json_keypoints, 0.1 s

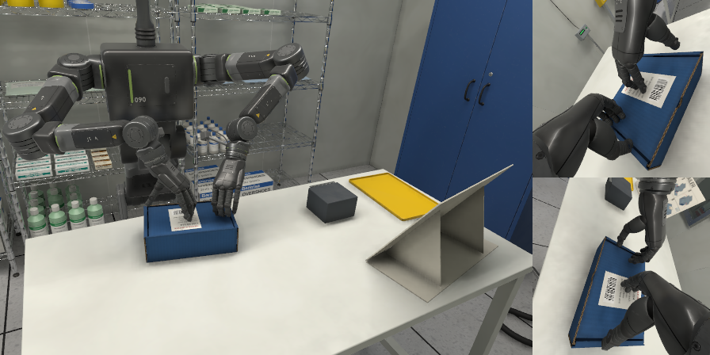R 478 -25 103, -2 -21 -98, 44 88 -20, 95, tips 15 -12 123, 21 101 126, 4 95 126, -13 107 122, -28 101 104. L 500 116 94, 0 0 -100, -80 60 0, 39, tips 15 -20 124, 21 -74 125, 4 -74 125, -12 -75 121, -28 -77 109. Base. Camera 1394 -167 658, -81 37 -45, 39 92 6
{"right": {"points": [481.4, 0.0, 220.1, 453.1, -75.7, 114.3, 503.9, 25.2, 91.3], "thumb": [15.0, -12.2, 123.0], "index": [20.9, 101.4, 125.6], "middle": [4.2, 95.0, 126.4], "ring": [-12.6, 106.9, 121.6], "little": [-27.8, 101.5, 103.8]}, "left": {"points": [500.3, 115.9, 214.3, 476.4, 134.0, 94.3, 523.8, 98.4, 94.2], "thumb": [14.6, -19.7, 124.2], "index": [21.3, -73.8, 125.3], "middle": [4.1, -74.3, 125.3], "ring": [-12.1, -75.1, 121.3], "little": [-27.7, -76.9, 109.0]}, "base": [0.0, 0.0, 0.000]}

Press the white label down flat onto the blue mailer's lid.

{"right": {"points": [473.2, 19.6, 216.2, 443.9, -57.4, 111.4, 494.6, 44.0, 86.9], "thumb": [15.0, -11.9, 123.5], "index": [21.0, 105.4, 124.2], "middle": [5.2, 107.1, 125.4], "ring": [-12.5, 107.1, 122.0], "little": [-28.3, 103.8, 102.7]}, "left": {"points": [499.6, 118.8, 204.8, 474.6, 137.5, 84.8, 524.6, 99.9, 84.8], "thumb": [14.9, -16.8, 124.6], "middle": [4.6, -74.3, 125.2], "little": [-27.8, -76.5, 108.8]}, "base": [0.0, 0.1, 0.000]}
